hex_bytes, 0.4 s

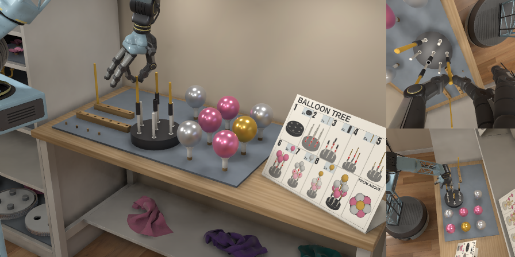R -203 635 1771, -15 98 8, -88 -9 -47, 3, tips 0 -15 175, 30 100 175, 0 12 177, -30 100 175. Camera 910, 0 43 90, 100 0 0

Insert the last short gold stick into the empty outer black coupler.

8087F5839800800800FFF800800800800800800800800800800800800
